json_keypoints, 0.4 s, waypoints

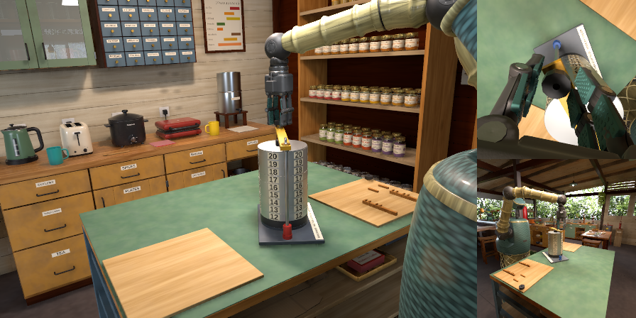R 807 -31 327, 0 1 -100, -94 -35 0, 41. Camera -212 561 529, 88 -38 -27, -41 -91 -6
{"arm": {"points": [806.2, -32.0, 447.0, 835.3, -20.7, 327.1, 777.8, -42.1, 326.8]}}

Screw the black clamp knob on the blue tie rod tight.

{"arm": {"points": [806.7, -30.9, 446.6, 817.2, -1.6, 326.8, 796.0, -59.2, 326.5]}}
